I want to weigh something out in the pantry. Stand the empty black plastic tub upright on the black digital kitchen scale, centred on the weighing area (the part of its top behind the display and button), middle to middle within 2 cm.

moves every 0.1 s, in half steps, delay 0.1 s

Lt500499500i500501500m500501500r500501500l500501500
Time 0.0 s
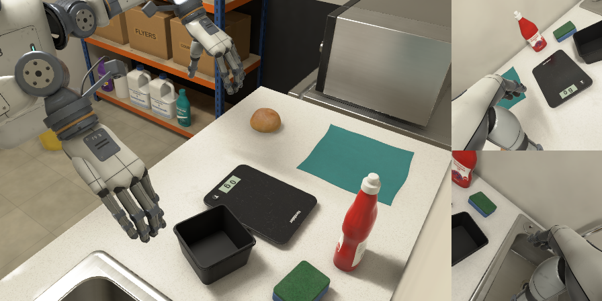C538 R460610355500600500581500441096t515488623i521606624m504606625r487607622l472604602e382586343 L489611452499600500420500560096t515512623i521394624m504394625r487393622l472396602e452577531

L497514499499504498500t500489501i500512501m500512500r500512500l500509505
L493536494496510495500i500513501l500508504
L488556477492516492500t500485501i500513500m500512500r500512500
L485568456491522491500t500487500i500512500m500512500r500512500l501511503
L484568435491526489500t500487500i500512500m500512500r500512500l500513502e504556479
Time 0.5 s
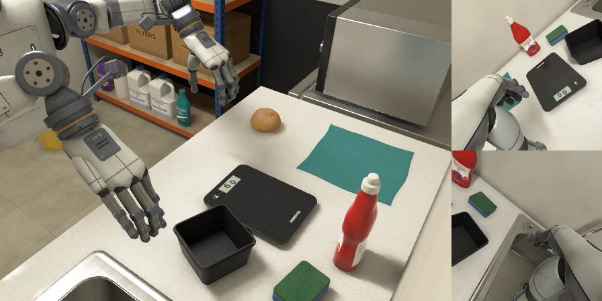C538 R460610355500600500581500441096t515488623i521606624m504606625r487607622l472604602e382586343 L488620448503600496426506567074t515498624i521410625m504407625r488407622l472407608e453595529

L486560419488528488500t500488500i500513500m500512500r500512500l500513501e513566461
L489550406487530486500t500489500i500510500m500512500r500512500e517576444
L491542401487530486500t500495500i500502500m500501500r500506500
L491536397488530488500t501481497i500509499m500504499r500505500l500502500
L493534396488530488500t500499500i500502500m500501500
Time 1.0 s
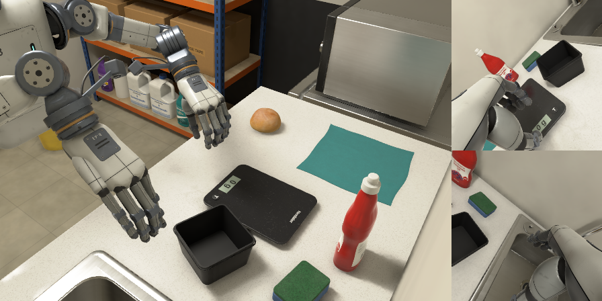C538 R460610355500600500581500441096t515488623i521606624m504606625r487607622l472604602e382586343 L484634424512598483448521583044t515482624i521424625m504422625r488424622l473422609e457613518

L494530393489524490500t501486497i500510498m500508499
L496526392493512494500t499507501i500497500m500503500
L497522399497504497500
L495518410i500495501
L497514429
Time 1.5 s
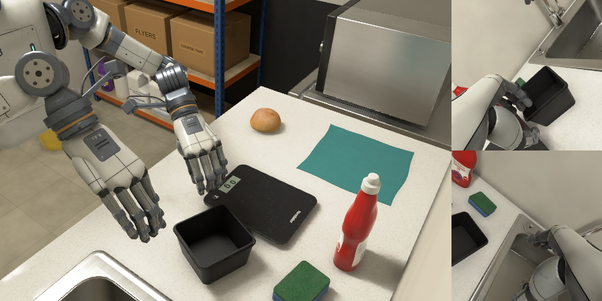C538 R460610355500600500581500441096t515488623i521606624m504606625r487607622l472604602e382586343 L483641395516596476463528588037t515478624i521427625m504427625r488426622l473423610e459627494

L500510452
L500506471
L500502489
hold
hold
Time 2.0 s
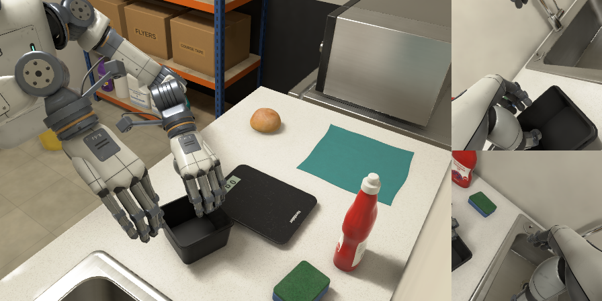C538 R460610355500600500581500441096t515488623i521606624m504606625r487607622l472604602e382586343 L482642385516596476463529588039t514480624i521426625m504427625r488426622l473423610e459629482

L489498516
L474496531
L461496546
L456502550
L463526540
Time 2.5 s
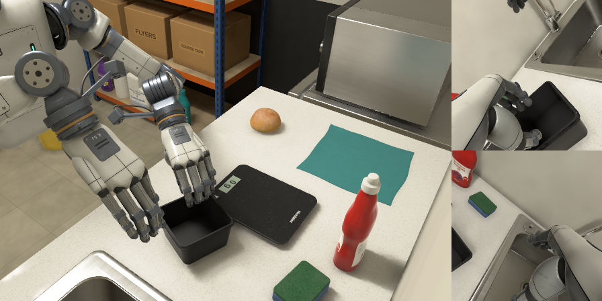C538 R460610355500600500581500441096t515488623i521606624m504606625r487607622l472604602e382586343 L476642393516595475463529588039t514480624i521426625m504427625r488426622l473423610e458630488

L476552526t501494500i500505500m500505500r500506500l500504500
L491562510t501488500i500511500m500511500r500512500l500510500
L497562503t500498500i500501500m500499500r500505500l500506500
L500546500500502500500t500491498i500504499m500501499r500504500l500506500
L500530500t500496500i500504500m500504500r500503500l500505500
